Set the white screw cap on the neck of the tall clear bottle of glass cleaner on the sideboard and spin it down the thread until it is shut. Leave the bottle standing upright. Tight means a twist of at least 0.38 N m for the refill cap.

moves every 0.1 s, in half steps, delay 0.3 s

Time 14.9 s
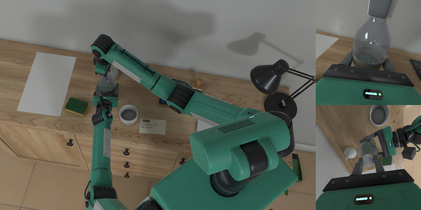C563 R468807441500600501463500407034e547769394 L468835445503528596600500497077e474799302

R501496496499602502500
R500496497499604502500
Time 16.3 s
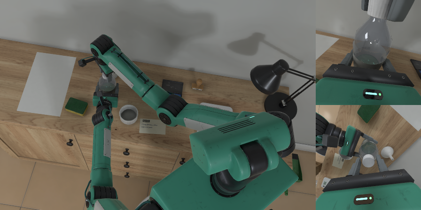C563 R468808441500600500443500582048e538770381 L468835445503528596600500497077e475799302

R503498500499420502500
R503498500499404502500
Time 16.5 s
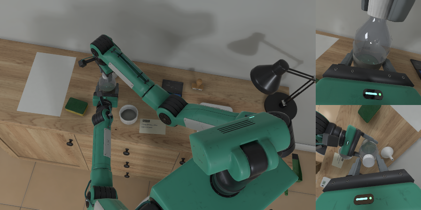C563 R468808441500600500440500580048e538770381 L468835445503528596600500497077e475799302

R503498497499396502500
R501498498500394500500e519492533
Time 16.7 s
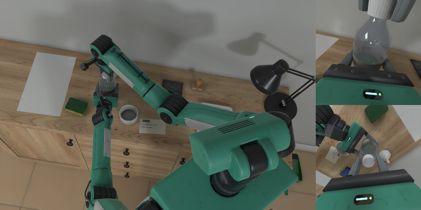C563 R468808441500600500422500563048e539770383 L468835445503528596600500497077e475799302

R503498500500394500500
R504498501499394502500
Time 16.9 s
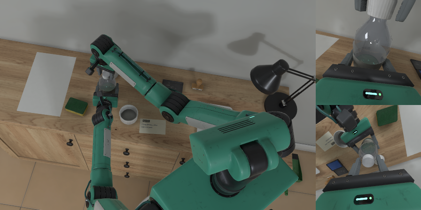C563 R468808441500600500404500529048e541770385 L468835445503528596600500497077e475799302

R501496498499394502500
R503496497500394500500
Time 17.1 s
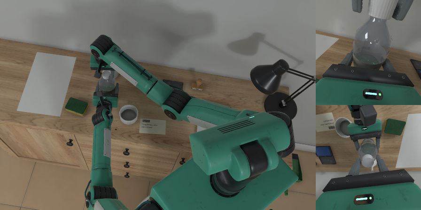C563 R468808441500600500402500479048e544770389 L468835445503528596600500497077e475799302

R504498498498394499500
R501498498497396500500
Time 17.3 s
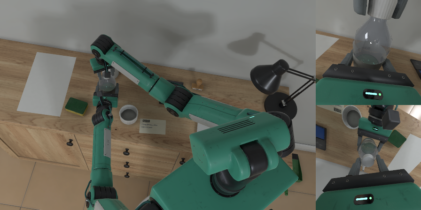C563 R468808441500600500413500451048e545770391 L468835445503528596600500497077e475799302

R503496500499396502500
R503496500499396502500
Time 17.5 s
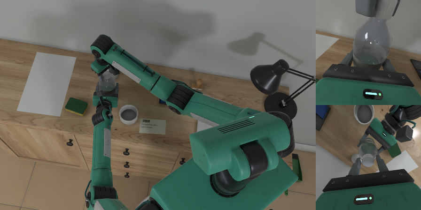C563 R468808441500600500439500421048e547769393 L468835445503528596600500497077e475799302

R503498497500412500500
R503498497500436500500
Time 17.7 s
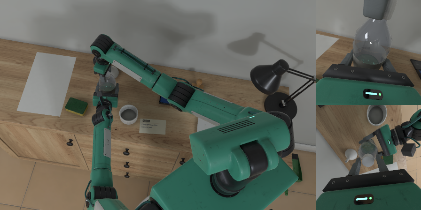C563 R468808441500600500484500401048e549768397 L468835445503528596600500497077e475799302

R501498498500466500500
hold
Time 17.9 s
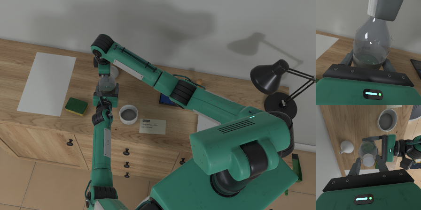C563 R468808441500600500512500401048e550767398 L468835445503528596600500497077e475799302

hold
R503498497500500500460
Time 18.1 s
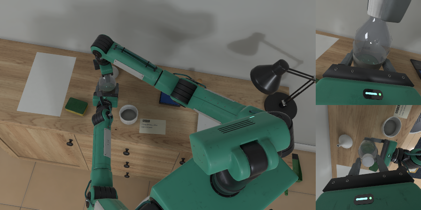C563 R468808441500600500532500405048e551767399 L468835445503528596600500497077e475799302

R503498497500500500460
R503498497500500500460
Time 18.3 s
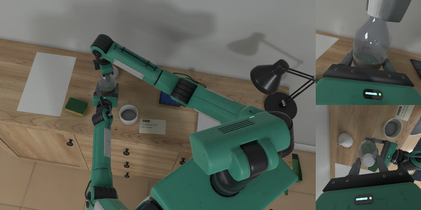C563 R468808441500600500533500406048e551766400 L468835445503528596600500497077e475799302

R503498497500500500490
R501498498500504500490
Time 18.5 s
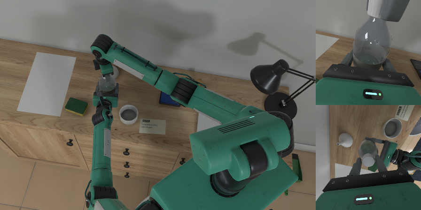C563 R468808441500600500533500406034e551766400 L468835445503528596600500497077e475799302

R501498498500526500490
R503498497500550500500
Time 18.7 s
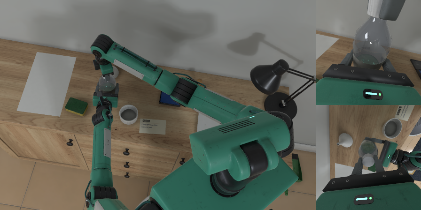C563 R468808441500600500533500406034e551766400 L468835445503528596600500497077e475799302

R503498497500572500500
R503498497500588500500
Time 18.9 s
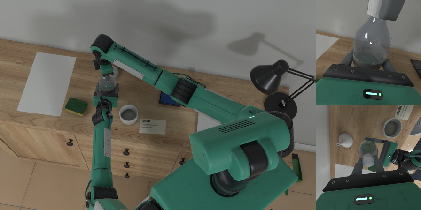C563 R468808441500600500530500405034e551766400 L468835445503528596600500497077e475799302

R501498496500596500500
R501498496501598498500
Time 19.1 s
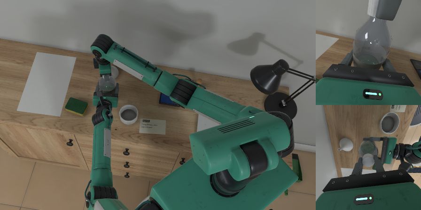C563 R468808441500600500508500400034e550767399 L468835445503528596600500497077e475799302

R500498497501598498500
R501498498500598500500
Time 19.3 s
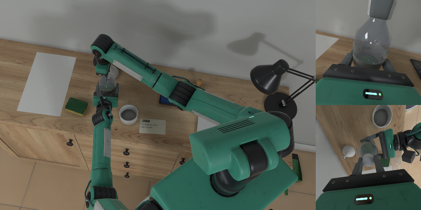C563 R468808441500600499473499404034e549768397 L468835445503527596600500497077e475799302

R503498497502596501500
R503498497503596500500
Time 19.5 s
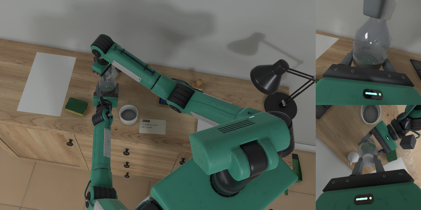C563 R468808441500600500440500420034e547769394 L468835445503527596600500497077e475799302

R501498496501598498500
R500498497501598498500
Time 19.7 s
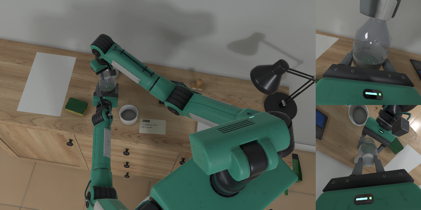C563 R468808441500600499415499447034e546769392 L468835445503527596600500497077e475799302

R500498497500596500500
R503498497500594500500
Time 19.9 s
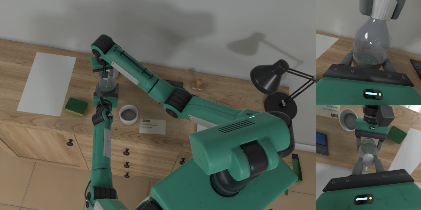C563 R468808441500600500402500481034e544770389 L468835445503527596600500497077e475799302

R503498497500586500500
R501498496500576500500
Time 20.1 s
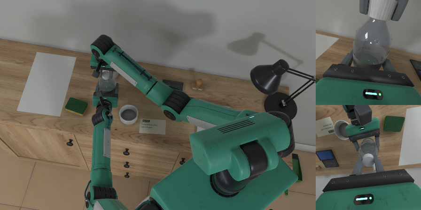C563 R468808441500600500404500527034e542771386 L468835445503527596600499497077e475799302

R500498497500564500500
R500498497500550500500
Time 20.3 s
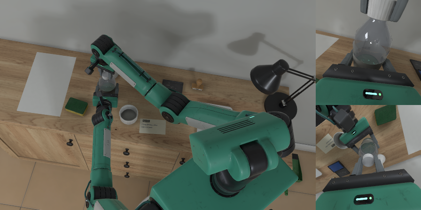C563 R468808441500600500413500550034e541771385 L468835445503527596600499497077e475799302

R501498498500530500500
hold
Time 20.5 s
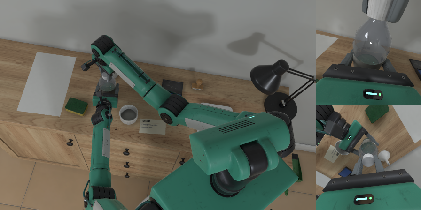C563 R468808441500600500429500570034e539771383 L468835445505528596600499495077e473799302

hold
hold
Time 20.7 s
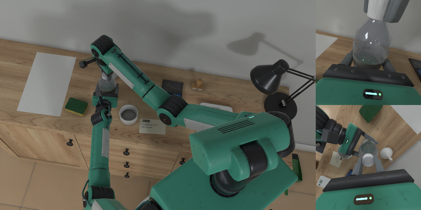C563 R468808441500600500440500580034e538771381 L468835445505528596600499495076e473798302

R500498497500506500526 L502498501503494503533
hold
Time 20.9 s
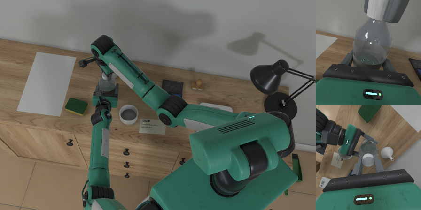C563 R468808441500600500441500581034e538771381 L468835445505528596600499495077e472798302

hold
hold
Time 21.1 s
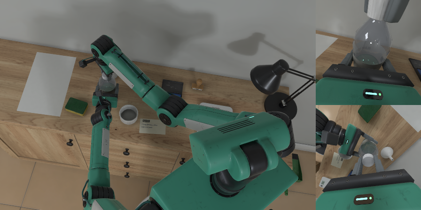C563 R468808441500600500441500581034e538771381 L468835445505528596600499495077e472798302

hold
hold
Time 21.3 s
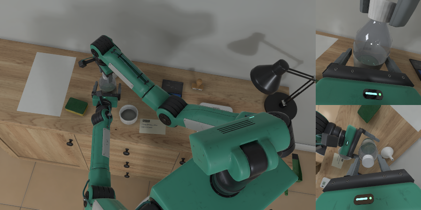C563 R468808441500600500442500582060e538770381 L468835445504527596600500496109e473798302

R503490497 L502496491
R504480498 L503494484
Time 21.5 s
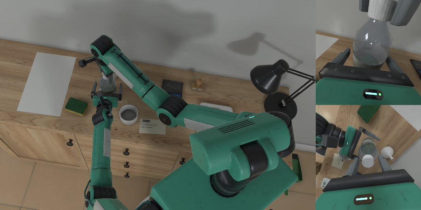C563 R468808441500600500443500582060e538770381 L468836445503527596600500497110e475799302

R505466497502498501500e505494512 L508492470
R508452494505500507500e515506513 L512492450
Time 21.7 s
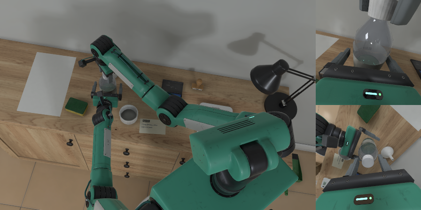C563 R468808441500600500443500582060e538770381 L468836445503527596600500497110e475799302

R516446488509500514500e527528503 L514492435
R527450481514500520500 L514490427
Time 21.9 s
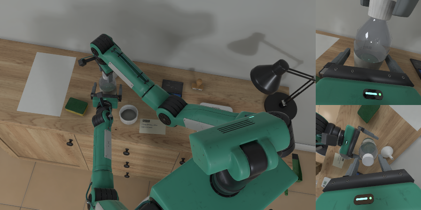C563 R468805441500600500443500582060e538770381 L468835443503527596600500497110e476800301

R531458477519500524500 L512490426
R531462477522500527500 L511490430
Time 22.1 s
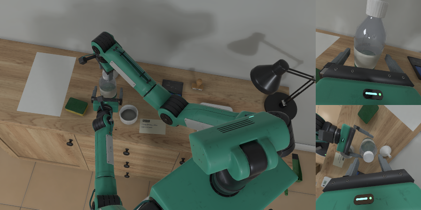C563 R469800440496600503443496582060e540771382 L469835437503528596600500497110e480803295

R526470480517500523500 L511492445
R520478486512500516500 L508496464
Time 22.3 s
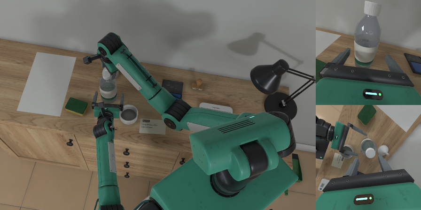C563 R472795438488599509444486581060e543777380 L471834429502528596600500497110e484807287

R512488492506500508500 L504498480
hold
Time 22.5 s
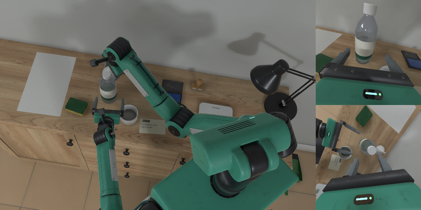C563 R475791435478596517446474580060e548784376 L472833421502527596600500497110e486809280

R501498498 L501498498
hold
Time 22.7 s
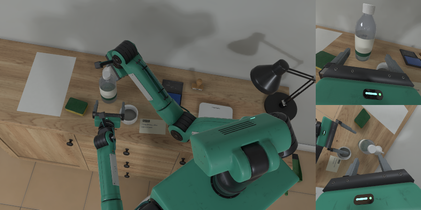C563 R477789434473594521447467579060e551788372 L472833418503527596600500497110e488810275

hold
hold
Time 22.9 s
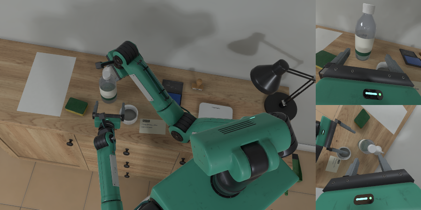C563 R477789434473594521447468579060e551788372 L472833418503527596600500497110e488810274

hold
R503498500
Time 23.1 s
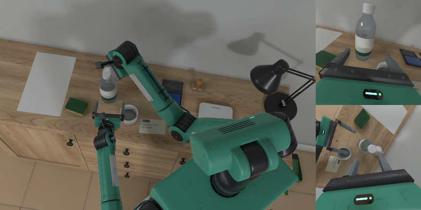C563 R477789434473594521447468579060e551788372 L472833418503527596600500497110e488810274

hold
hold
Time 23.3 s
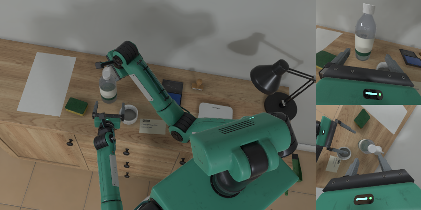C563 R477789434473594521447468579060e551788372 L472833418503527596600500497110e488810274

hold
hold
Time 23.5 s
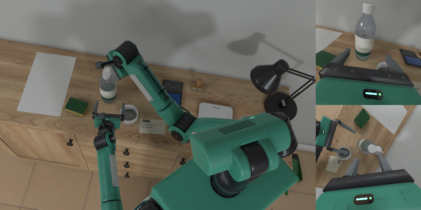C563 R477789434473594521447468579060e551788372 L472833418503527596600500497110e488810274

hold
hold
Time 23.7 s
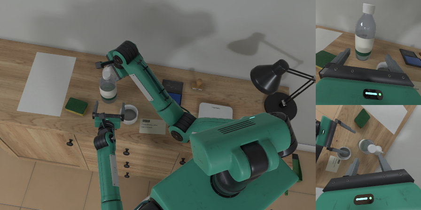C563 R477789434473594521447468579060e551788372 L472833418503527596600500497110e488810274

done
